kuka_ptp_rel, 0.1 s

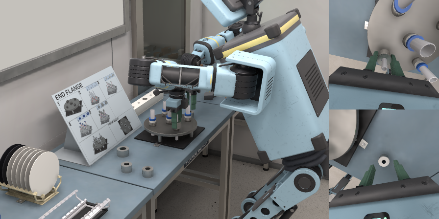R joints 116 47 -107 114 -98 74 -163, 448 -210 63, -1 1 -100, 78 -63 -1, 53. L joints 122 21 -110 116 -94 71 -83, 392 55 82, 0 0 -100, 4 -100 0, 34. Torso joints 401. Base. Camera -411 1769 908, 42 -83 -37, -90 -45 -1

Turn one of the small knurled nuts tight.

L: PTP_REL {A1 -0.04, A2 0.05, A3 0.01, A4 0.01, A5 -0.02, A6 -0.01, A7 -12.03}
L: GRIP(25.2)
